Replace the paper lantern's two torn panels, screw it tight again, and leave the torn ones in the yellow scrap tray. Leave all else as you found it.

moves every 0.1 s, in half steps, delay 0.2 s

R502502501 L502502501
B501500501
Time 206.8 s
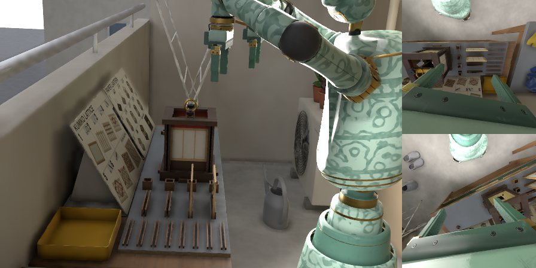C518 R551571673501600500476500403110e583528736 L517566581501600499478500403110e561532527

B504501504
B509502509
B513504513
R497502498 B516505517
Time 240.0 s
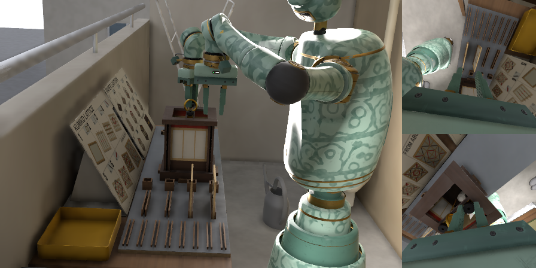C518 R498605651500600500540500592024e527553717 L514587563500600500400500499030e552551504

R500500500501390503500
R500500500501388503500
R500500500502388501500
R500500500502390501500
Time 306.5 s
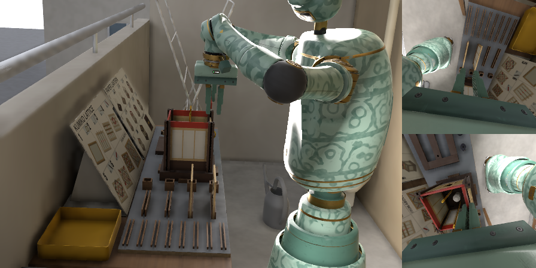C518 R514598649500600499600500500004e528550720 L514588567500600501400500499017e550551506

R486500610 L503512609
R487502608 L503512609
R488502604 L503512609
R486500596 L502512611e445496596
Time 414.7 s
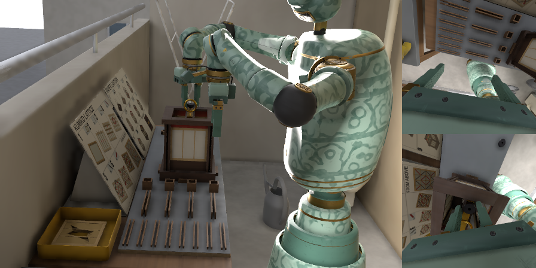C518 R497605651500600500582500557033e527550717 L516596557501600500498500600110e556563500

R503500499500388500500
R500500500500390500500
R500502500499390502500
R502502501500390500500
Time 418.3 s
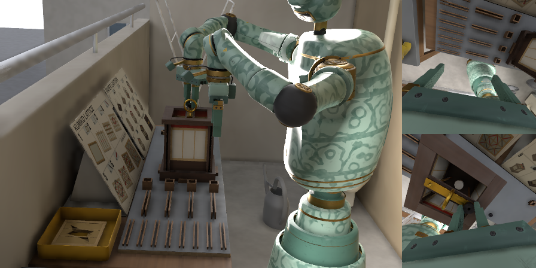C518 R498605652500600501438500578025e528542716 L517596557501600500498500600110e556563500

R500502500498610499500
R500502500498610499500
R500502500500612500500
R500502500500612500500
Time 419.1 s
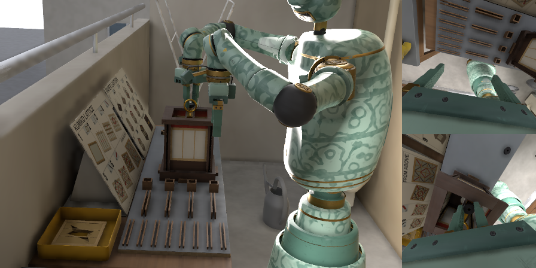C518 R498605652500600500585500553023e527549717 L516596557501600500498500600110e556563500

R501502498500612500500
R501502498500604500500
R499502497498564499500
R498502499498522499500
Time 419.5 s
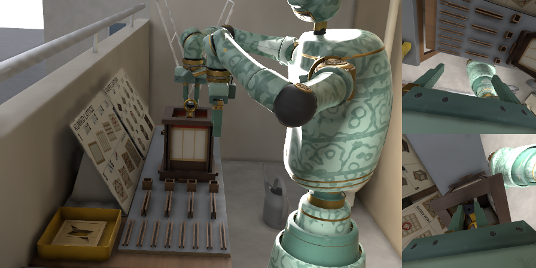C518 R498605652500600501597500474023e527553717 L516596557501600500498500600110e556563500

hold
R498502499499500502500
hold
hold
R500502500500500500500
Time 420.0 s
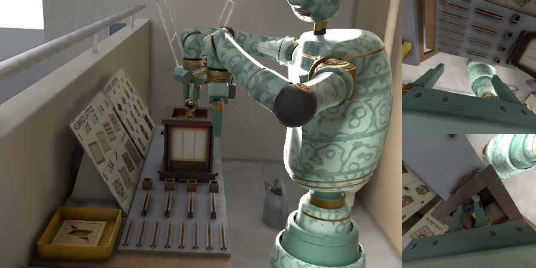C518 R498605652500600500590500456023e526554717 L517596557501600500498500600110e556563500

hold
hold
hold
R500502500500500500500
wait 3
R500502500500500500510
hold
R498502499500492500500
R501500498499454502500
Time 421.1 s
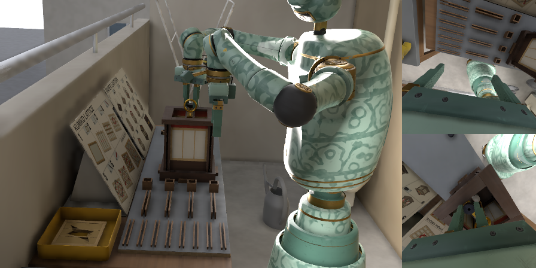C518 R498605652500600500589500455029e526554717 L516596557501600500498500600110e556563500

R503498499499412502500
R502498501502392501500
R500500500502390501500
R501502498500390500500
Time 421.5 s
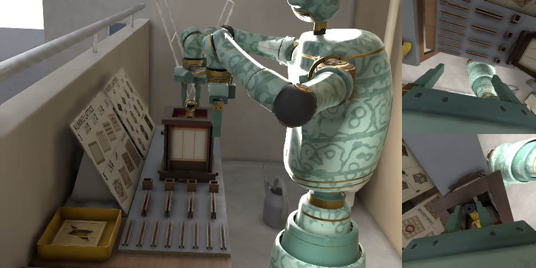C518 R498605651500600499599500487033e527553718 L516596557501600500498500600110e556563500

R502502501500388500500
R502502501502388501500
R500500500502390501500
R500500500500390500500
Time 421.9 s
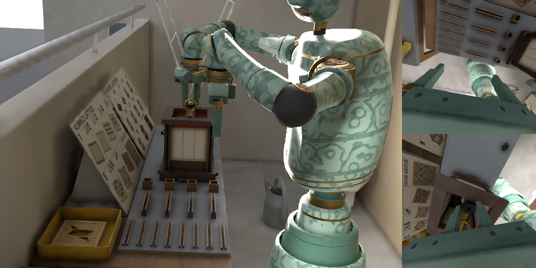C518 R498605651500600500576500565033e527548717 L516596557501600500498500600110e556563500

R502500501500388500500
R502502501500388500500
R502502501500390500500
R501500498500390500500
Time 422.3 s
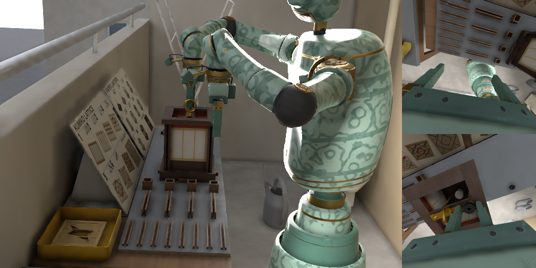C518 R498605652500600500503500600033e528544717 L516596557501600500498500600110e556563500

R501502498502388501500
R500502500500388500500
R502502501500390500500
R500500500500390500500
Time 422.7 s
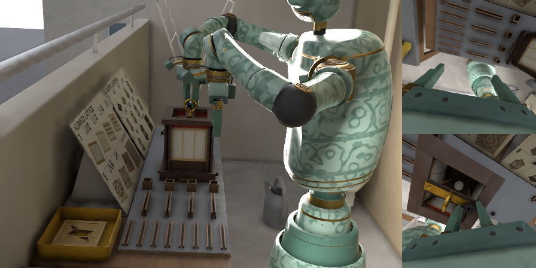C518 R498605651500600500428500569033e528542716 L516596557501600500498500600110e556563500

R500500500500390500500
R500502500500390500500
R503502499500388500500
R502502501502388501500
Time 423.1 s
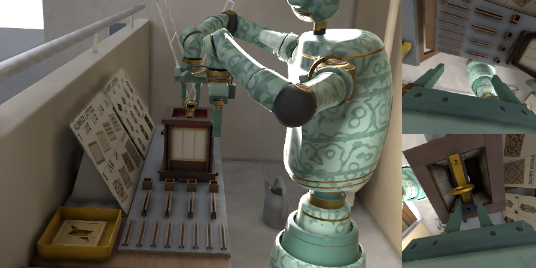C518 R497605651500600500400500493033e529539715 L516596557501600500498500600110e556563500

R502502501502390501500
R500500500500390500500
R500500500500388500500
R502502501500390500500
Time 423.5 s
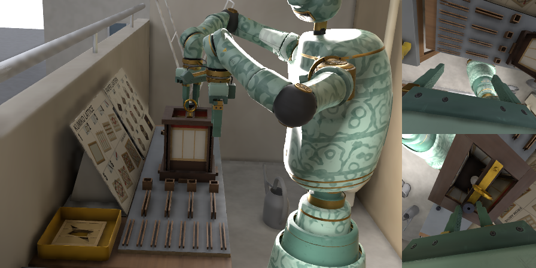C518 R498605651500600500438500421033e529537715 L516596557501600500498500600110e556563500

R503502499500396500488
R500502500502434501500
R500502500502482501500
R502502501500540500500
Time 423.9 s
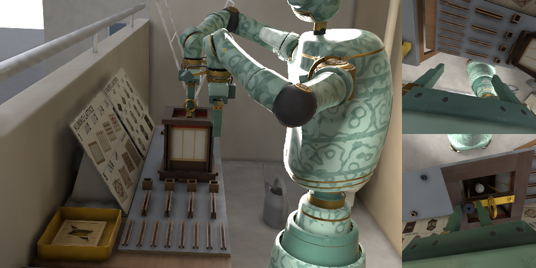C518 R498605651500600499515499401025e530536715 L516596557501600500498500600110e556563500

R502502501498588499496
R502502501498608499500
R500502500500612500500
R500502500500612500500
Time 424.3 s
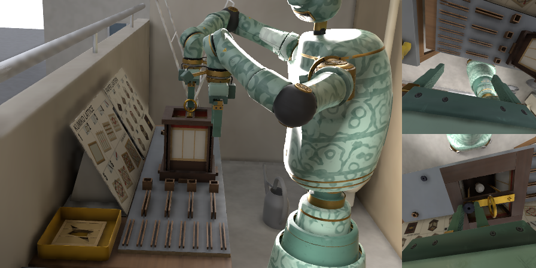C518 R498605652500600500493500400024e530536715 L516596557501600500498500600110e556563500

R500502500498610499500
R500502500498612499500
R500502500499612502500
R500502500499612502500
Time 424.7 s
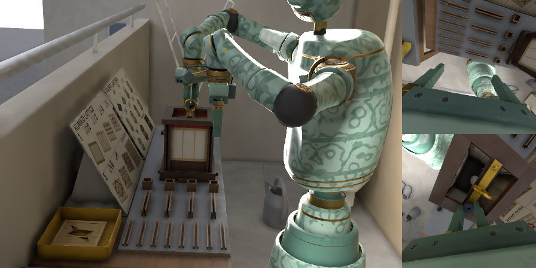C518 R498605652500600500421500438024e529538715 L516596557501600500498500600110e556563500

R500502500500610500500
R500502500500610500500
R498502499499612502500
R498502499499612502500
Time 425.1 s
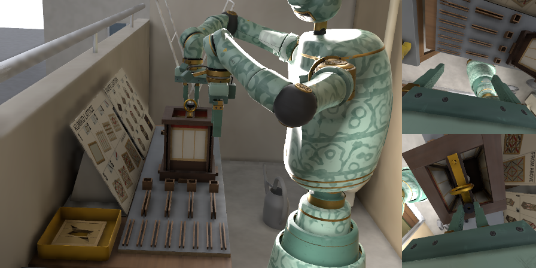C518 R498605652500600500401500517024e529540715 L516596557501600500498500600110e556563500

R498502499499610502500
R498502499499610502500
R498502499499612502500
R498502499499612502500
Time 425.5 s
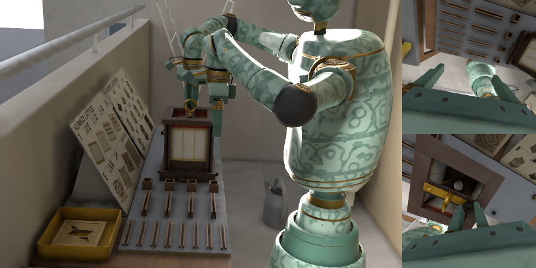C518 R498605652500600500446500584024e528543716 L517596557501600500498500600110e556563500

R498502499497612501500
R498502499497612501500
R499502502500610500500
R499502502500610500500
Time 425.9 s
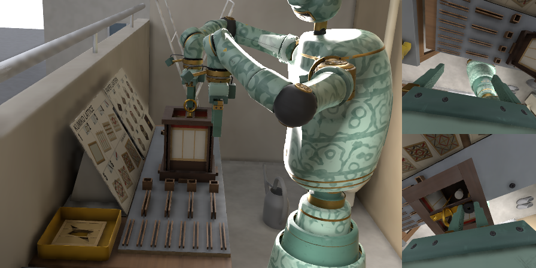C518 R498605651500600500527500596024e528546717 L516596557501600500498500600110e556563500

R499502502500612500500
R499502502500612500500
R499502502500612500500
R499502502497612501500
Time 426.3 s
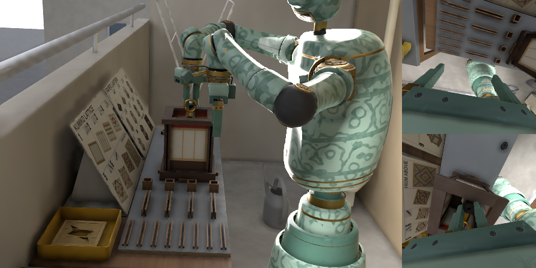C518 R498605651500600500589500545024e527549717 L516596557501600500498500600110e556563500

R499502502497604501500
R499502502500564500500
R500502500500522500500
R500502500500504500500
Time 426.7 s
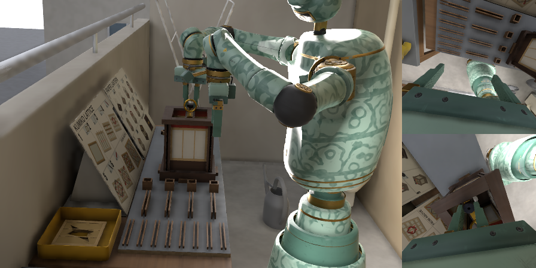C518 R498605651500600499594500466024e527554717 L516596557501600500498500600110e556563500

hold
R502502501500500500510
hold
R500502500500494500500
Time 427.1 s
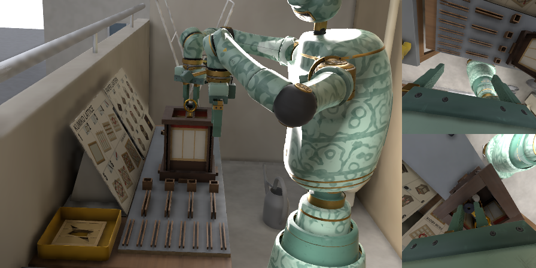C518 R498605651500600500590500456024e526554717 L516596557501600500498500600110e556563500

R500502500500456500500
R502500501502414501500
R502500501502392501500
R503500499500388500500
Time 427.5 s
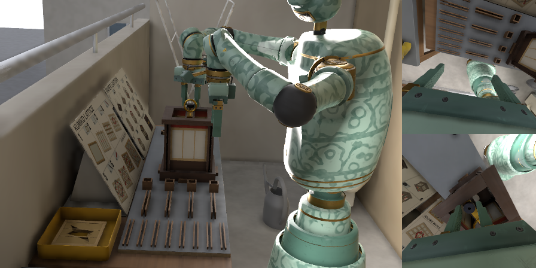C518 R498605651500600500595500468034e526553717 L516596557501600500498500600110e556563500

R500502500500388500500
R500502500500390500500
R502502501500390500500
R502500501502388501500
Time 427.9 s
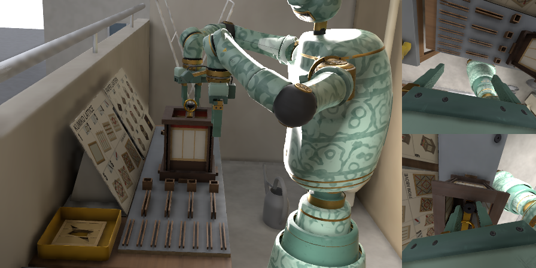C518 R498605651500600500588500548034e527549717 L516596557501600500498500600110e556563500

R500500500501388503500
R501500498500390500500
R502502501500390500500
R500502500500388500500
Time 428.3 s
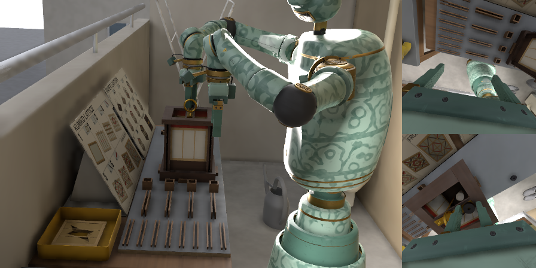C518 R498605652500600500523500597034e528545717 L516596557501600500498500600110e556563500

R500502500500388500500
R500502500502390501500
R503500499500390500500
R503500499500388500500
